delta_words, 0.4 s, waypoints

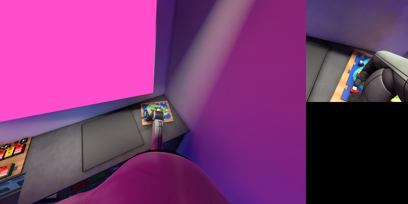R -56 831 512, -28 96 -1, -6 0 100, 11, tips 19 36 149, 21 78 150, 8 55 78, -13 51 70. Base. Head 9 50. Camera 868, 0 76 65, 100 0 0

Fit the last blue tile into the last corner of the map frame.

R left 3 up 43 near 3 open 25t500482500i499519500m499498511r500498508 B500500500
